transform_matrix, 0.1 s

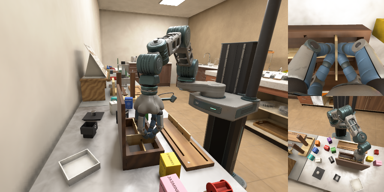R 609 110 86, 1 3 -100, 89 46 2, 7, tips 0 -12 157, 14 0 157, 0 14 157, -12 0 157. Camera 870 507 376, -49 -82 -28, -86 51 2
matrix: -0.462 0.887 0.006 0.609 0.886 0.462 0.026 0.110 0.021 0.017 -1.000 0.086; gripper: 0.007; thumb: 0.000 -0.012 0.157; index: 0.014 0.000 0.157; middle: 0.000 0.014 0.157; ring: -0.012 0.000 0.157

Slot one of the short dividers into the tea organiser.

matrix: -0.463 0.887 0.006 0.608 0.886 0.462 0.026 0.110 0.021 0.018 -1.000 0.070; gripper: 0.000; thumb: 0.000 -0.001 0.151; index: -0.006 -0.002 0.146; middle: 0.001 -0.003 0.147; ring: 0.006 -0.002 0.146
